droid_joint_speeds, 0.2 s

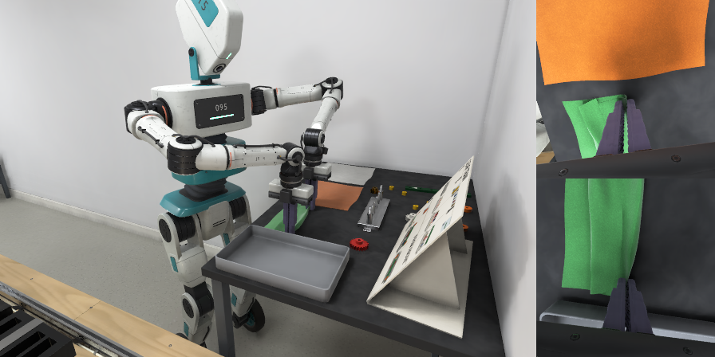R joints 79 8 -93 80 82 -85 -37, 455 12 15, -2 -1 -100, 94 33 -3, 3. L joints 103 46 -124 118 -92 64 -1, 378 204 18, -2 -1 -100, 94 33 -3, 6. Torso joints 393. Base. Camera 1081 -645 538, -69 63 -35, 68 73 -3

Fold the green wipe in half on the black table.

[0.21, 0.17, 0.00, 0.41, 0.10, -0.01, 0.23, 0.95, 0.22, 0.10, 0.07, 0.28, 0.03, 0.15, 0.16, 0.95, 0.000, 0.000, 0.000, 0.00]
